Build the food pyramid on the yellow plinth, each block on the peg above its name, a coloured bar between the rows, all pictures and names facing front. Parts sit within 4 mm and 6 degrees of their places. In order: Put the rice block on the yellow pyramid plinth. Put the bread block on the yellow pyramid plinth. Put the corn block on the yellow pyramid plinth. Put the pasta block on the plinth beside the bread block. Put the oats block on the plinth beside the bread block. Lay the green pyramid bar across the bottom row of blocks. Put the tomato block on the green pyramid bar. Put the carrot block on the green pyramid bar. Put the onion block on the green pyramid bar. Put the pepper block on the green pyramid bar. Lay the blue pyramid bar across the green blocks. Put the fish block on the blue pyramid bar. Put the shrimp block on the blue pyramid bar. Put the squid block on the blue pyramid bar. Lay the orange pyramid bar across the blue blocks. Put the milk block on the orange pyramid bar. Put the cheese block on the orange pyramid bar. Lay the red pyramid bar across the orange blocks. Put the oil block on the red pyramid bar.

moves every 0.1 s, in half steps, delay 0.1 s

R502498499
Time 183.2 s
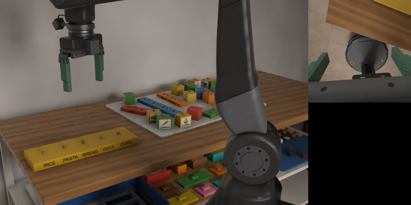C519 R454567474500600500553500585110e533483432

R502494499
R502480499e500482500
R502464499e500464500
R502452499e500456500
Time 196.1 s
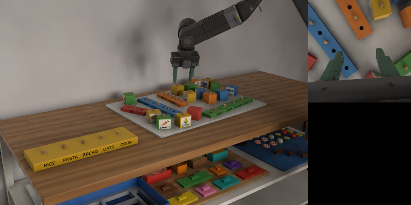C519 R532602614496596528599500516056e604498561

R556514612488480496500
R557514613488480496500
R557512613488482496500
R557514613490482495500
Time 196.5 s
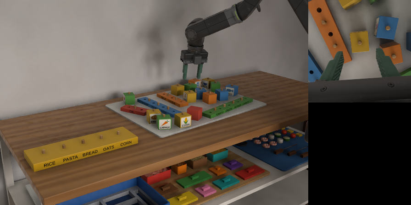C519 R544606639494598517595500531056e608501578

R557514613490482495500
R557514613490482495500
R558514615491482497500
R559516612492484495500
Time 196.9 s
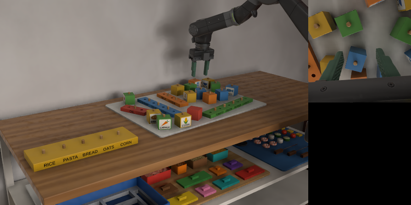C519 R556609665496600508590500543056e611510596

R557518609492486495500
R551520600492488495500
R539522577496492498500
R527520552499496498500
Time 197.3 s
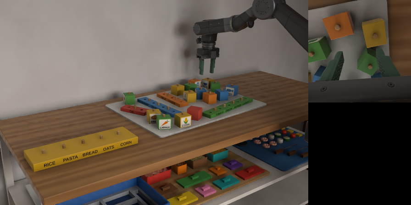C519 R568614689499600500585500553056e614526613

R514510525
hold
hold
hold
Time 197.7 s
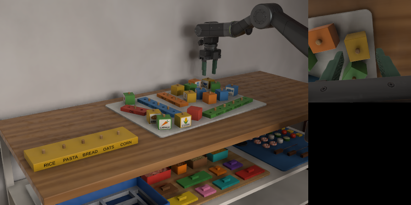C519 R571617696500600500584500555056e615534618

hold
R501498497
R499498496
hold
hold
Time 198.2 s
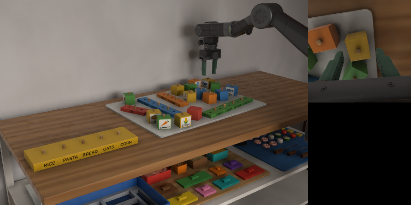C519 R571617696500600500584500555056e615533618

hold
R501500497500486500500
R501504494500476500500
R501516494500484500500
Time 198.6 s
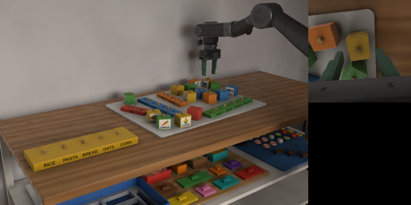C519 R571617696500600500580500560056e615533617

R501528497
R502538499
R502540499
R502534499
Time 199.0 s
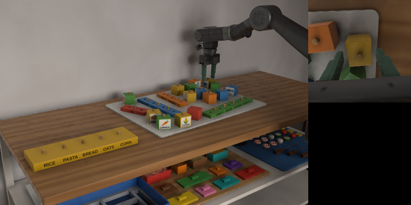C519 R571624695500600500577500564056e614536618

R502524499
R501512497
hold
hold
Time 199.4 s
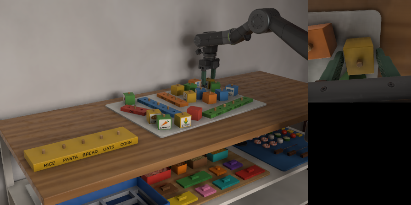C519 R571629695500600500577500564056e613539619

hold
R502498499500500500460
R502498499500500500460
R502498499500500500460
hold
R503498498500500500460
R503498498500500500490
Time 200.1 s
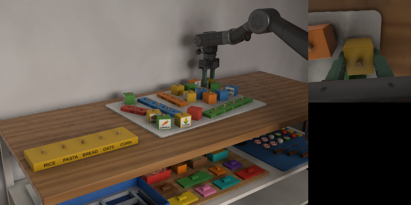C519 R571629695500600500577500564043e613539619

R502488499500500500490
R502468499500500500490
R501444497
R501424497
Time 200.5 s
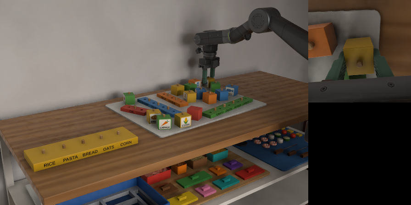C519 R571626695500600499577500564043e614537618

R492412481500496500500
R481406453500490500500
R468420421500484500500
R455446398500480500500
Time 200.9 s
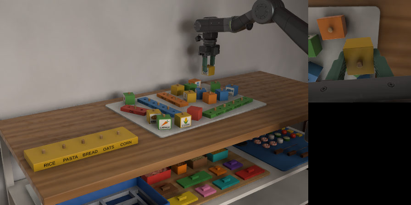C519 R569608691500600500575500567043e615526613

R450472387500476500500
R450488382500472500500
R450496380500470500500
R449500381500470500500
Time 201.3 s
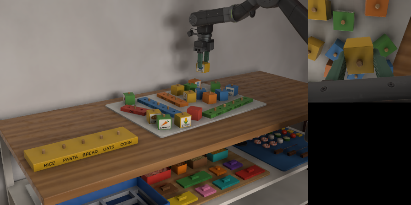C519 R558600667500600500561500579043e612511598

R450502382498470501500
R450504382498470501500
R450504382500468500500
R449504381500466500500
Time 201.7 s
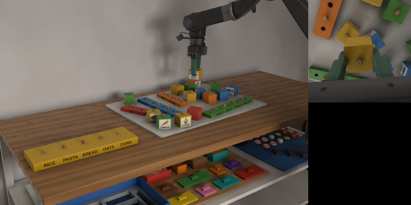C519 R546601641500600500541500591043e608504583

R451504381498468501500
R451502381498468501500
R450502382500466500500
R450504382500466500500
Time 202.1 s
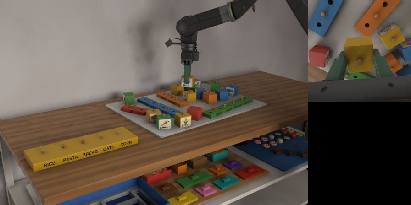C519 R534603614500600500517500599043e604501569

R451504384498466501500
R451502384498468501500
R450502382500468500500
R451504381500468500500
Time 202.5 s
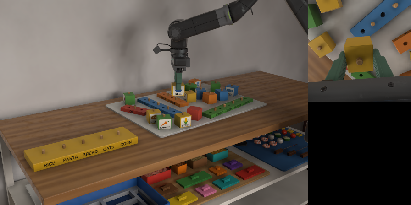C519 R523604588500600500491500600043e599502556

R450504382498468501500
R450502382498470501500
R450502382500472500500
R450504382500472500500
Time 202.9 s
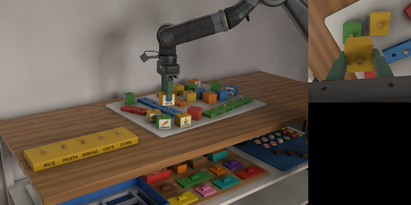C519 R511605562501600500467500595043e593508543

R451504384498474501500
R454504389498478501500
R462502405499482503500
R472502428499488503500
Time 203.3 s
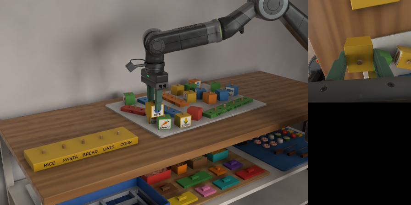C519 R499606537501600500449500586043e587518530

R483498456498494501500
R494498483
R501498497500500500500
hold
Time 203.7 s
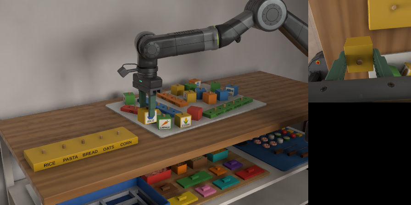C519 R494607526500600500444500583043e584523524

R503498501
B500502500
B500509500
B501519500
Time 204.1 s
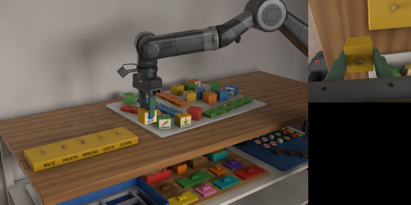C519 R494607526500600500444500583043e584524524

B501530500
B501539500
B502546500
B502551500
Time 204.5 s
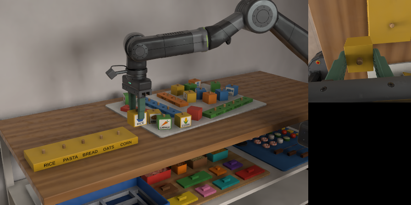C519 R484607519500600500444500583043e573524518

B502556500
B502560500
B502562500
B502562500
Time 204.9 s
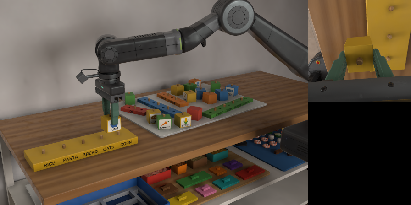C519 R463607506500600500444500583043e553524505

B502560500
B502557500
B502552500
B502546500
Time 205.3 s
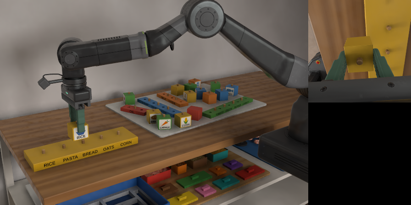C519 R440607492500600500444500583043e530523491

B502539500
B501530500
B500521500
B500511500
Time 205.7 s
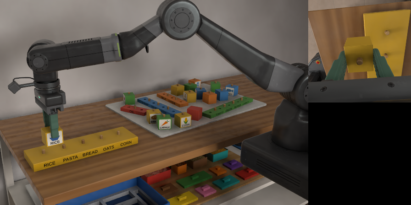C519 R425607483500600500444500583043e515523482

hold
hold
hold
hold
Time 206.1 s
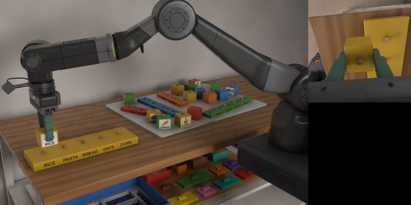C519 R423607482500600500444500583043e513523480

hold
hold
hold
R494504516
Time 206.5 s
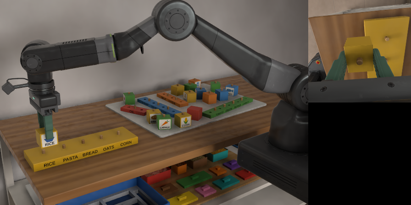C519 R423607482500600500444500583043e513524480

R481512534
R472520552
R467526560
R472532552
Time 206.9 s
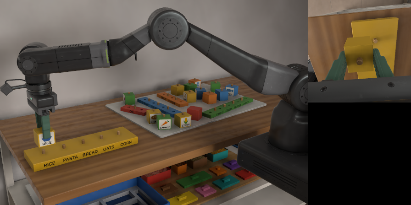C519 R418610490501600500444500583043e509530483

R481534534
R494520516
hold
hold
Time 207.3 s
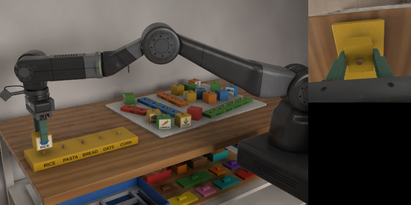C519 R414617496500600500444500583043e505540487

hold
hold
R502498499
R502502499
R503508501502500499500
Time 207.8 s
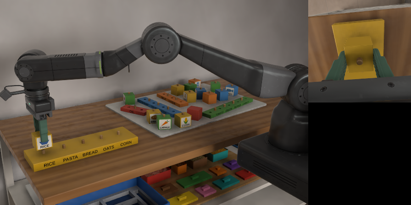C519 R414616496500600500444500583043e505540487

R503510501
R503512498
R504514499
R504514499
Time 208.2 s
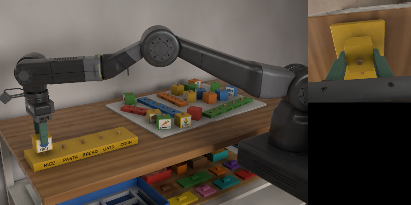C519 R414619496501600501444500583043e504542487

R503512501
R502508499
R503504501
R504500499
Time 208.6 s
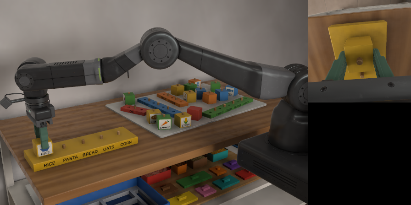C519 R414622496501600501444500583043e504544487

hold
hold
R504500499500500500510
hold
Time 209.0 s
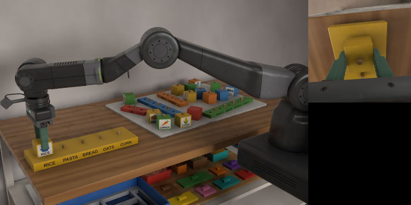C519 R414622496501600500445500583043e504543487

hold
hold
R504480502
R508452505
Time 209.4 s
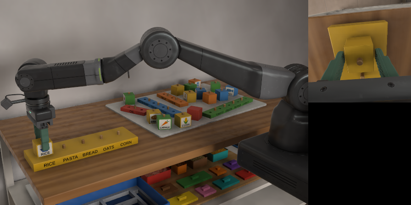C519 R414623496501600500445500583053e504543487

R529436522500502500500
R559438550500506500500
R581452573500508500500
R594478582500510500500
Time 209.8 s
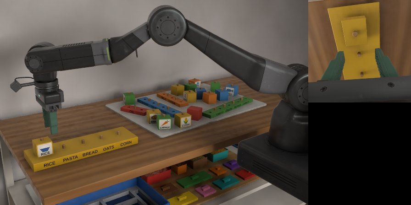C519 R422610504500600500447500585053e509529490

R597496583500510500500
R597502583500510500500
R596504585500512500500
R596506585500512500500
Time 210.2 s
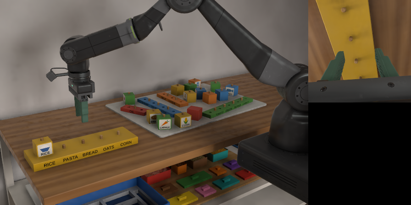C519 R443610523500600500454500589053e521508500

R598504584500512500500
R598504584502512499500
R596504585502512499500
R595504584500512500500
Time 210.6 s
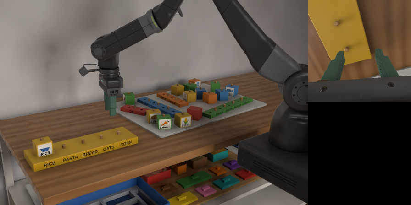C519 R464611542500600500462500593053e531498510

R596504585500512500500
R596506585500510500500
R594508582500510500500
R589510578502508499500
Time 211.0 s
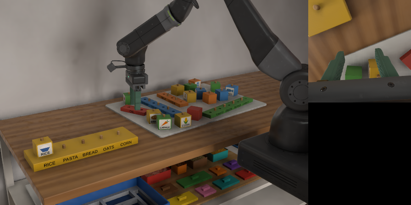C519 R485613561499600499470500596053e540492520

R576512565501506497500
R557514547
R535512528500502500500
R515506512
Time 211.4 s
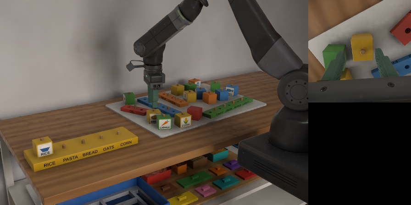C519 R500616574500600499474501597053e546490529

hold
hold
R499514498
R497530499
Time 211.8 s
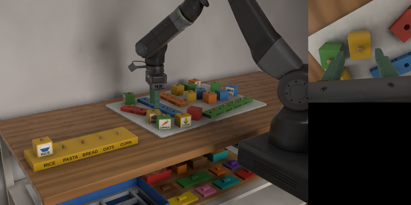C519 R500617575500600499475500597053e546491530

R500542500502500499500
R502542499
R503536498
R502524499
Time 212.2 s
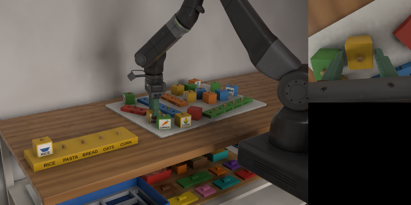C519 R500626575501600500475500597053e542495532

R502512499
R502502499
hold
hold
hold
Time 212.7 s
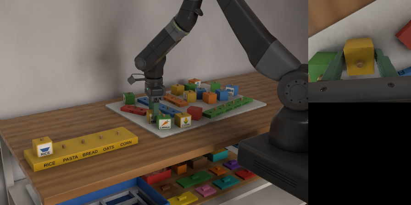C519 R500629575500600500475500597053e540497533

R503498501
R506498501
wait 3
R502498499500500500460
R502498499500500500460
R503498501500500500460
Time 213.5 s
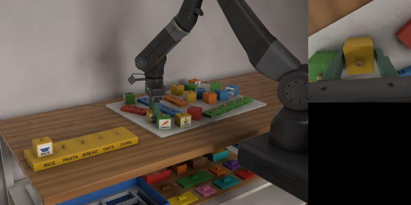C519 R500628575501600500475500597053e540497533

hold
R502500499501500502490
R502500499501500502490
R502490499500500500490
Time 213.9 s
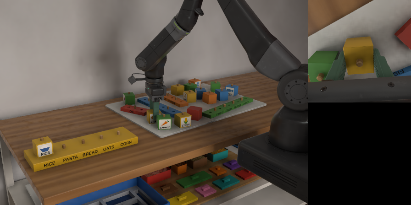C519 R500628575500600501475499597043e540497533

R502472499
R501448497
R497430492
R480426477500498500500
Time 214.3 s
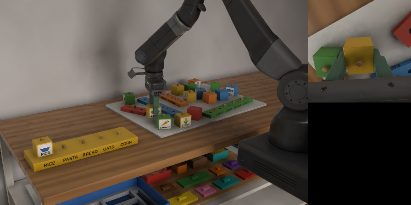C519 R500621574500600500475500597043e543494532

R455432453500494500500
R434448431500488500500
R422472417500486500500
R417490413498486501500
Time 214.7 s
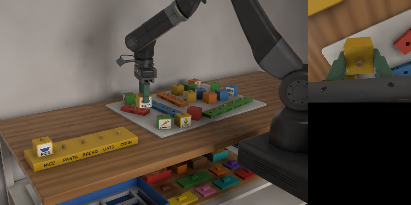C519 R488608563500600501469499595043e546488523

R416502411498484501500
R418510410498484501500
R416514411498484501500
R417514413499484503500
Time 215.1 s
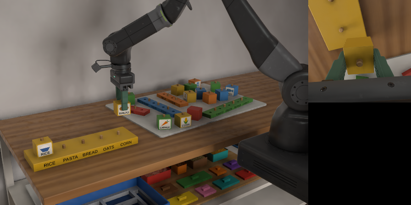C519 R469609543501600500458500591043e537493513

R419514412501484502500
R422516413500486500500
R423520419498488501500
R437522433498490501500
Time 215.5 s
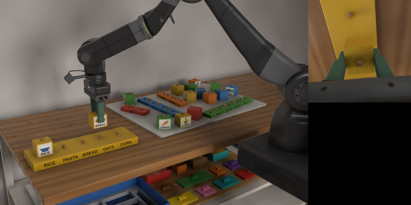C519 R451613524501600500448500585043e526502503

R458524454
R478518474499498503500
R493506490
hold
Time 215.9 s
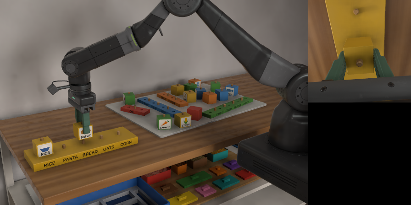C519 R442618515500600500444500583043e519510498

hold
R503498501
R503502501
R502508499502500499500
R502512499
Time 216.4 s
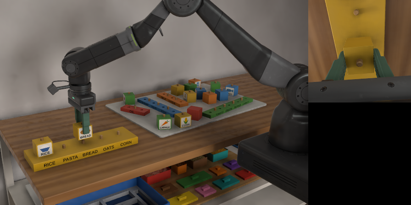C519 R442618515500600500444500583043e519511497

R502512499
R503512501
R503514501
R503512501
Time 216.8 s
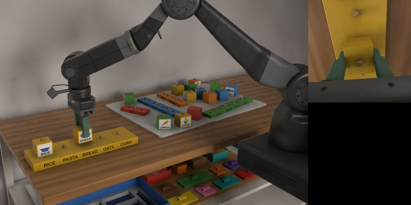C519 R442621515500600501444500583043e518513497

R503510498
R503506498
hold
hold
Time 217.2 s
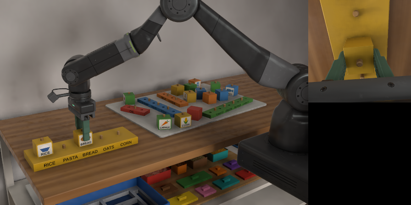C519 R442624515500600501444500583043e517514497

R503500501500500500517
hold
hold
hold
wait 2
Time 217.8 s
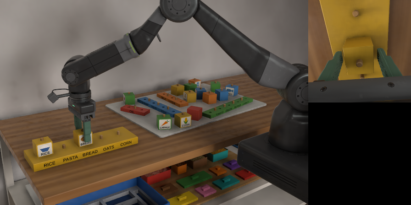C519 R442624515501600500444500583060e517514497

R504480499
R508454502
R530436516
R565436537500502500500
